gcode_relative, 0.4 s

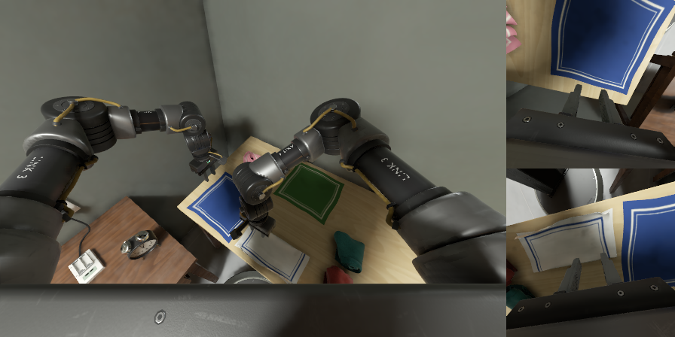R 326 -19 879, -4 -5 -100, 56 83 -7, 36. L 549 187 913, 0 0 -100, -83 55 0, 33. Base. Head 0 52. Camera 126 0 1505, 61 0 -79, 0 -100 0

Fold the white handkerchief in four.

T1 G91 G1 X12.2 Y41.9 Z-55.0 A0.0 B-0.4 C0.0 S36.3
